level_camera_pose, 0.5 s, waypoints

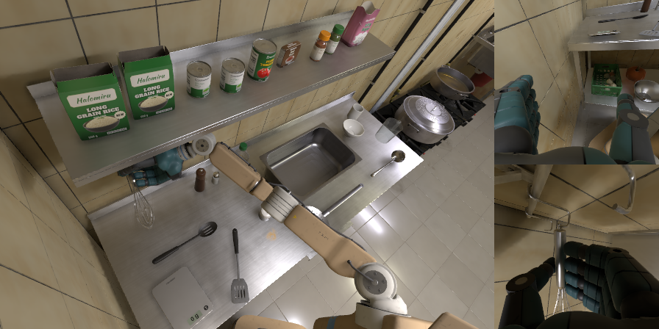R -233 841 500, -84 49 -23, 38 83 41, 12, tips 0 -49 183, 43 -11 166, 14 -11 166, -14 -11 166, -43 -11 166. L 247 1242 -279, -72 43 54, 64 12 76, 156, tips 0 97 180, 43 -93 183, 14 -93 183, -14 -93 183, -43 -93 183. Camera 2130, 15 81 56, 98 -18 0
R442710375416549477538583541012t500500500i500500500m500500500r500500500l500500500 L562811180428543554564512576156t500500500i500500500m500500500r500500500l500500500

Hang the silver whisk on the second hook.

R441712375416549477538583540000t500508499i500500501m500500501r500500501l500500501
